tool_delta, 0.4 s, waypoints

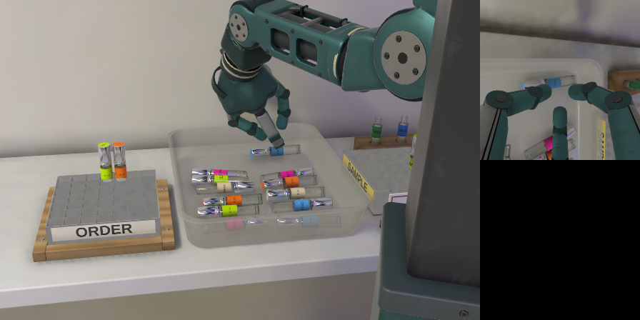R 59 370 891, 41 82 39, 89 -28 -36, 25, tips 0 -21 152, 18 10 152, -18 10 153. Base. Camera 427, 0 43 90, 100 -1 0

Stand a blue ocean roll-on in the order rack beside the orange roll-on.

R498482519500500500501t500500500i501500500m500500499 B500500500
